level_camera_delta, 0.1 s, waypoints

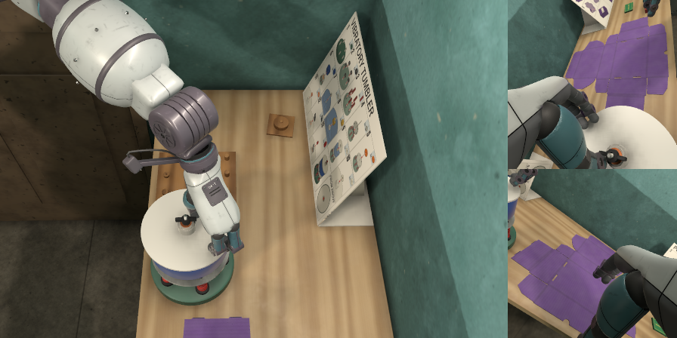R -201 892 94, 0 100 -1, 100 0 8, 119, tips 21 -14 152, 30 130 154, 6 130 154. L -56 874 445, -12 98 16, -64 -20 75, 52, tips 20 -19 153, 34 -91 155, 9 -91 154. Base. Camera 1098, 3 83 55, 100 -3 0

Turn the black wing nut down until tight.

R500500500501500500500t500500500i500500500m500500500 L500500484500497499492t499493500i500501500m500501500 B500500500
